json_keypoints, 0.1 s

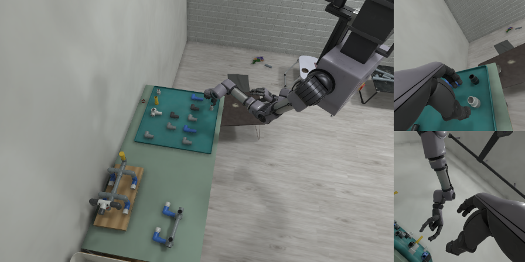R 411 -4 138, 75 62 -23, 8 26 96, 73, tips 15 3 125, 25 91 126, 5 91 126, -11 40 66, -27 38 59. L 592 188 96, 0 0 -100, -92 40 0, 54, tips 15 -12 124, 24 -82 125, 5 -82 125, -11 -40 66, -27 -38 59. Base. Camera -166 1114 1428, 40 -42 -82, -69 -72 3
{"right": {"points": [320.5, -78.3, 165.2, 406.9, -16.1, 92.9, 414.7, 7.6, 182.4], "thumb": [15.0, 3.1, 124.5], "index": [24.5, 90.9, 125.6], "middle": [5.0, 91.1, 125.7], "ring": [-11.3, 40.1, 65.9], "little": [-27.1, 37.8, 59.4]}, "left": {"points": [591.6, 187.9, 215.8, 557.7, 203.1, 95.8, 626.0, 173.3, 95.9], "thumb": [15.1, -12.1, 124.1], "index": [23.6, -81.7, 125.2], "middle": [5.0, -81.6, 125.3], "ring": [-11.3, -39.8, 65.7], "little": [-27.1, -38.0, 59.3]}, "base": [0.0, 0.0, 0.000]}

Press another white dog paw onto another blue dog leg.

{"right": {"points": [320.4, -78.3, 165.2, 406.8, -16.1, 92.9, 414.6, 7.6, 182.3], "thumb": [15.1, 3.2, 124.6], "index": [24.5, 91.0, 125.6], "middle": [5.0, 91.4, 125.7], "ring": [-11.4, 40.1, 66.0], "little": [-27.1, 37.6, 59.1]}, "left": {"points": [590.5, 187.0, 200.8, 561.0, 200.3, 80.8, 620.6, 174.2, 80.9], "thumb": [15.1, -16.7, 124.1], "index": [23.7, -77.1, 125.2], "middle": [5.0, -76.9, 125.2], "ring": [-11.4, -39.7, 65.7], "little": [-27.4, -37.9, 59.4]}, "base": [-0.1, 0.0, 0.000]}
